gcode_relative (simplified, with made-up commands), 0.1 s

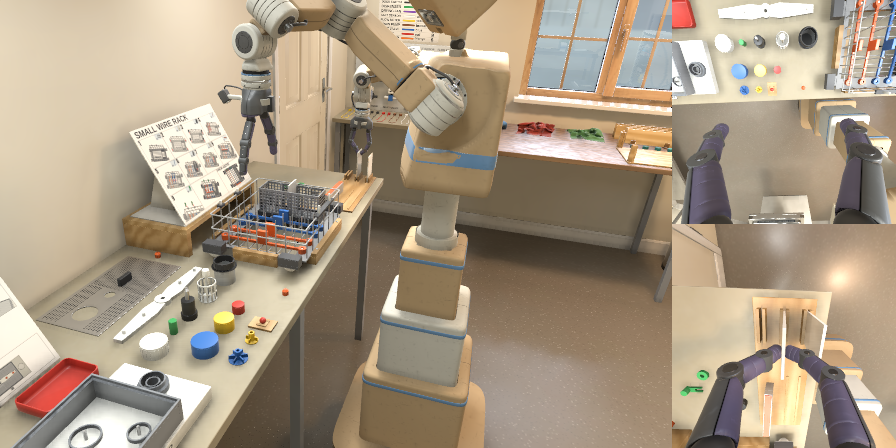R 391 -565 130, 0 0 -100, -100 0 0, 0, tips 0 -9 145, 0 7 146. L 370 421 397, 0 0 -100, 0 -100 0, 126, tips 0 75 146, 0 -74 147. Base. Camera -75 1329 725, 26 -87 -43, -95 -30 3

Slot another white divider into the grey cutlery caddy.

T1 G91 G1 X1.0 Y8.7 Z15.0
